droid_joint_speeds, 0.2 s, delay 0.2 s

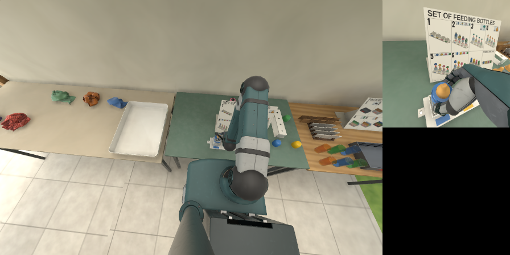R joints 6 71 133 -60 49, 415 -2 129, 20 43 -88, 71 -68 -18, 53, tips 15 14 124, 24 82 125, 6 83 125. Torso joints 924. Base. Camera 4 178 1037, 46 4 -88, 9 -100 0

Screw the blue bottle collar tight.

[-0.17, -0.19, -0.14, 0.55, -1.96, 0.38, 0.000, 0.000, 0.000, 0.000, 0.000, 0.000, 0.000, -0.008, 0.000, 0.000, 0.000, 0.000, 0.00]
